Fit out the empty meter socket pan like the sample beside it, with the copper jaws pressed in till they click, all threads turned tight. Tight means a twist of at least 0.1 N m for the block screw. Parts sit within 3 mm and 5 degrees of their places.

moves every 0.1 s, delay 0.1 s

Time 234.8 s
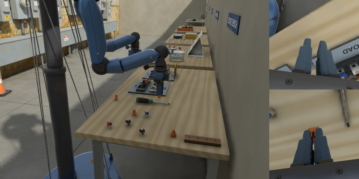C520 R533617548500600500537500593009e455576542 L500619708500600501582500557014e436571661

R502499554500497500500
R502499554
R501500555501498500500
R501500555501498500500
R502500554501498500500
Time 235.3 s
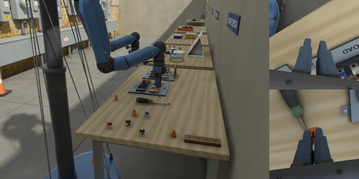C520 R534617578500600499533501594009e461575547 L500619708500600501582500557014e436571661

R502500554501498500500
R502501554501498500500
R501501554501498500500
R501501554501498500500
R501500554501498500500
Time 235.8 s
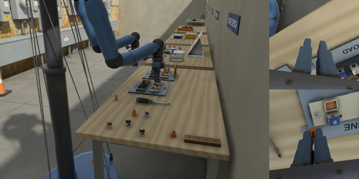C520 R534618608500600500530500596009e470572559 L500619708500600501582500557014e436571661

R501501554500498500500
R502502552500498500500
R502505543
R501508532501499500500
R500515516
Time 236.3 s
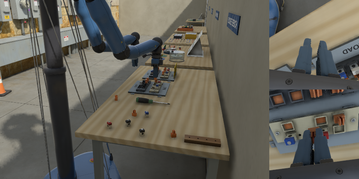C520 R535620634500600499527501596009e480564575 L500619708500600501582500557014e436571661

R500518504
R500512499
hold
R500500499
hold
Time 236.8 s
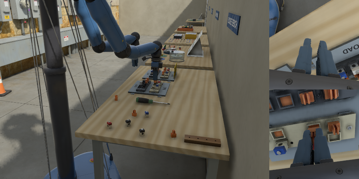C520 R535625637500600500526500597009e481562578 L500619708500600501582500557014e436571661

R500500500
R500503500
R500507500
R500508500
R500507500
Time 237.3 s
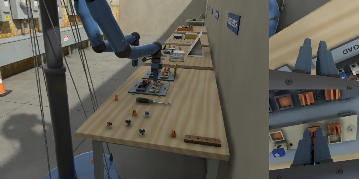C520 R535628637500600500526500597009e481562578 L500619708500600501582500557014e436571661

R499509500
R500512500
R500514499
R500518499
R500519499
